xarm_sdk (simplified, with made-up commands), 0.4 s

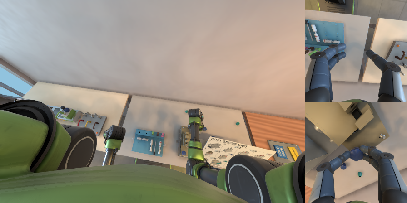R 391 -292 135, 0 0 -100, 59 81 0, 22, tips 0 -21 144, 12 17 146, -12 20 146. L 198 295 238, 0 0 -100, 0 100 0, 48, tips 0 33 145, 12 -32 146, -12 -32 147. Base. Camera 97 11 1022, 50 8 -86, 16 -99 0
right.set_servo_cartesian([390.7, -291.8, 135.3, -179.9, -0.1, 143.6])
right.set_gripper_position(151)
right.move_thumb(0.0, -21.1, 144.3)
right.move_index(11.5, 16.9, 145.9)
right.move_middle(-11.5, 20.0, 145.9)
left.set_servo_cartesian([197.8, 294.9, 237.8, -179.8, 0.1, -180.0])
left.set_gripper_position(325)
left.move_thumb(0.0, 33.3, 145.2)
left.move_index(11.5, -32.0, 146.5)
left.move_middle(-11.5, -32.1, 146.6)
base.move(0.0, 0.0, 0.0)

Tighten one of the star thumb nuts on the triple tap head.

right.set_servo_cartesian([390.8, -291.9, 135.1, -179.9, -0.2, 143.4])
right.set_gripper_position(50)
right.move_thumb(0.0, 10.5, 127.8)
right.move_index(11.5, -6.1, 135.9)
right.move_middle(-11.5, -6.0, 134.8)
left.set_servo_cartesian([197.8, 294.9, 237.8, -179.8, 0.2, -180.0])
left.move_thumb(0.0, 32.9, 145.2)
left.move_index(11.5, -32.1, 146.4)
left.move_middle(-11.5, -32.2, 146.5)
